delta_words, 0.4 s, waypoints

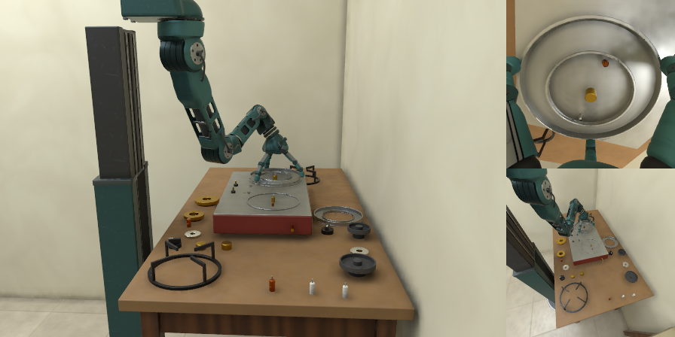R 81 436 1615, 0 100 0, -97 0 23, 148, tips 0 -103 140, 89 52 140, -90 52 141. Base. Camera 527, 0 24 97, 100 1 0

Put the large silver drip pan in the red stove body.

R down 2 away 1 cw 1t500514507i479488510m520490510 B500500500
